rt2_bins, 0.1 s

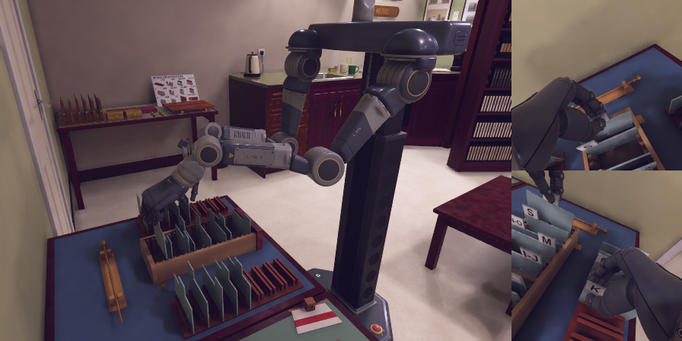R 557 -167 97, 5 34 -94, 100 -1 5, 14, tips 15 32 124, 24 61 126, 6 61 125, -10 40 66, -21 39 59. L 694 -10 146, 8 -25 -96, -100 -1 -8, 0, tips 15 -41 124, 24 -53 125, 6 -54 125, -10 -43 56, -22 -42 51. Base. Camera 844 758 600, -47 -79 -39, -86 50 1

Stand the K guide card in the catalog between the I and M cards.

0 128 128 128 128 128 128 237 128 132 128 128 123 128 128 124 128 128 128 128 128 128 128 128 127 127 126 128 128 254 128 128 128 128 128 128 128 128 128 128 128 128 128 128 128 128 128 128
